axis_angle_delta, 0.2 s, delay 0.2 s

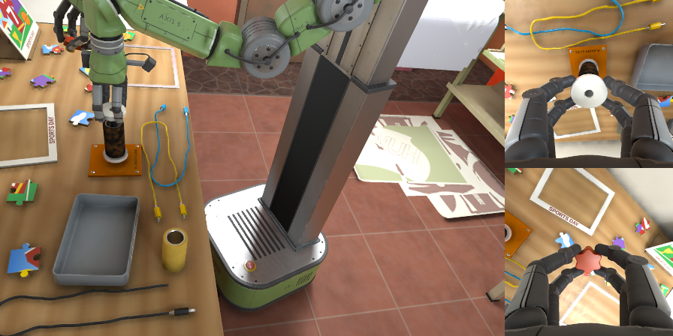R 585 -256 194, 37 -5 -93, 35 -92 19, 19, tips 19 -18 145, 18 16 145, -18 15 144, -18 -16 145. L 563 -18 156, 1 0 -100, 41 91 0, 38, tips 19 28 146, 18 -27 146, -18 -27 146, -18 26 146. Base. Camera 737 692 706, -47 -55 -68, -85 50 18

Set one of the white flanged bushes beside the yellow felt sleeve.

right position: 0.0 0.0 0.0; gripper: 0.4; thumb: -0.1 1.2 -0.5; index: 0.0 -1.8 -0.8; middle: 0.0 -1.6 -0.7; ring: 0.0 1.7 -0.8
left position: -0.2 2.7 4.2; rotation: 0.04 0.12 0.99 3.5; gripper: 2.3; thumb: 0.0 -1.5 -0.5; index: 0.0 2.5 -0.9; middle: 0.0 2.5 -0.9; ring: 0.0 -2.6 -0.9
base: 0.0 0.0 0.0
